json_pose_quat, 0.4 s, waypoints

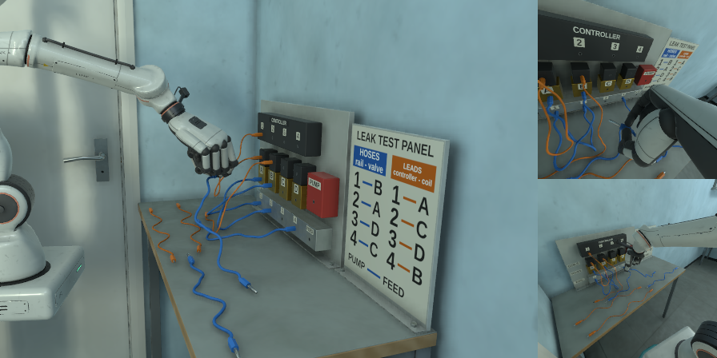R 559 96 175, 15 26 -95, 85 -53 -1, 0, tips 24 53 155, 26 78 157, 9 62 96, -14 58 86, -30 57 77. Base. Camera 545 -1131 436, 12 97 -21, 99 -12 2
{"arm": {"position": [0.559, 0.096, 0.175], "rotation": [0.076, -0.864, -0.481, -0.130], "gripper": 0.000, "thumb": [0.024, 0.053, 0.155], "index": [0.026, 0.078, 0.157], "middle": [0.009, 0.062, 0.096], "ring": [-0.014, 0.058, 0.086], "little": [-0.030, 0.057, 0.077]}, "base": [0.000, 0.000, 0.000]}

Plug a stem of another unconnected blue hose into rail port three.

{"arm": {"position": [0.607, 0.092, 0.156], "rotation": [0.041, -0.947, -0.278, -0.156], "thumb": [0.026, 0.070, 0.146], "index": [0.029, 0.062, 0.147], "middle": [0.009, 0.062, 0.095], "ring": [-0.014, 0.058, 0.085], "little": [-0.030, 0.058, 0.076]}, "base": [0.000, -0.001, 0.000]}
